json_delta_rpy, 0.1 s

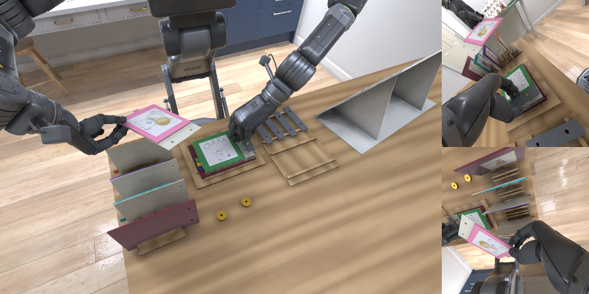R 468 -270 190, -61 71 -34, 22 -26 -94, 0, tips 16 40 124, 25 54 125, 7 54 125, -10 43 56, -22 42 51. L 467 25 50, 0 -4 -100, -9 99 -4, 20, tips 15 -29 124, 23 -64 125, 6 -64 125, -10 -41 59, -20 -38 55. Base. Camera 870 -165 556, -59 18 -79, 30 96 0

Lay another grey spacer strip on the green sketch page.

{"left": {"position": {"x": -0.4, "y": -0.6, "z": -2.0}, "grip": 0.05}}
